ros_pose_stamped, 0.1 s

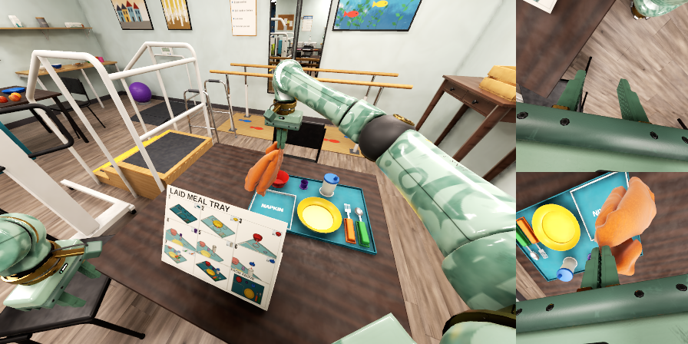R 609 -269 360, -1 0 -100, 65 76 -1, 2. L 385 310 216, 0 0 -100, -98 22 0, 46. Base. Head -18 40. Camera 135 -28 677, 73 -24 -64, -31 -95 0
right_pose: {position: {x: 0.6087, y: -0.2690, z: 0.3603}, orientation: {x: -0.349, y: -0.937, z: 0.004, w: 0.003}}
right_gripper: {position: 0.0021}
left_pose: {position: {x: 0.3849, y: 0.3104, z: 0.2158}, orientation: {x: -0.625, y: 0.781, z: 0.000, w: 0.002}}
left_gripper: {position: 0.0462}
base: {forward: 0.0000, left: 0.0000, turn_left: 0.000}
head: {pan: -0.318, tilt: 0.698}

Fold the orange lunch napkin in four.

right_pose: {position: {x: 0.6080, y: -0.2681, z: 0.3607}, orientation: {x: -0.348, y: -0.937, z: 0.003, w: 0.002}}
right_gripper: {position: 0.0045}
left_pose: {position: {x: 0.3841, y: 0.3110, z: 0.2158}, orientation: {x: -0.625, y: 0.781, z: 0.000, w: 0.003}}
base: {forward: -0.0457, left: -0.0148, turn_left: -0.099}
